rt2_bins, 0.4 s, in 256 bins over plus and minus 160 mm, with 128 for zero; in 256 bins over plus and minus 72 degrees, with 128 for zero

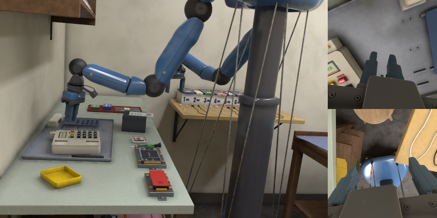R 567 -65 136, 0 0 -100, 0 -100 0, 94. L 325 652 70, 11 8 -99, 53 -85 -1, 21. Base. Camera -1040 1138 441, 80 -57 -21, -56 -82 8

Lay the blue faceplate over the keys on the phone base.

0 128 128 128 128 128 128 0 210 107 122 123 135 63 197 128 128 128
